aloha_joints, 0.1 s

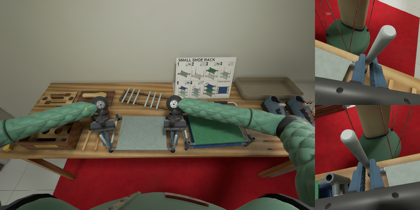R joints 48 39 -79 115 98 -100 -104, 434 -89 879, -71 0 -70, -1 100 0, 10. L joints 41 59 -70 118 -81 99 67, 431 272 877, -70 -13 -70, -18 98 0, 10. Torso joints 802. Base. Head 0 50. Camera 136 1 1559, 63 0 -77, 0 -100 0
[0.711, 1.038, -1.230, 2.060, -1.416, 1.720, 1.165, 0.10, 0.844, 0.688, -1.386, 2.011, 1.707, -1.753, -1.808, 0.10, 0.802, 0.000, 0.000, 0.000, 0.000, 0.879]

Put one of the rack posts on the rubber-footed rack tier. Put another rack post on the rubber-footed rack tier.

[0.706, 1.034, -1.233, 2.053, -1.423, 1.715, 1.159, 0.00, 0.840, 0.687, -1.389, 2.004, 1.699, -1.751, -1.815, 0.00, 0.802, 0.000, 0.000, 0.000, -0.002, 0.879]
